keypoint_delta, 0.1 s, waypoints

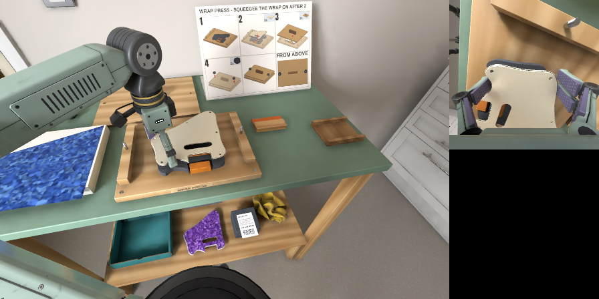R -157 388 375, 0 100 0, -53 0 85, 113. Base. Head -11 46. Camera 431, 0 72 69, 100 0 0

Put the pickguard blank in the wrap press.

R500503500492499515510499486 B501500500 E505497
